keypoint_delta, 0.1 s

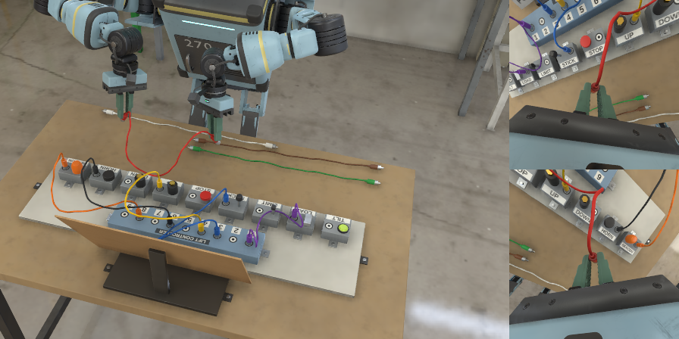R -327 1030 1241, -9 96 -27, -82 -22 -52, 13. L -68 1054 1186, 3 95 -31, -65 25 72, 13. Base. Camera 1234, 3 71 71, 100 -4 0

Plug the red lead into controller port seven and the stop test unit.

R527510471514486460532494478 L500510485476485467464494490 B500500500
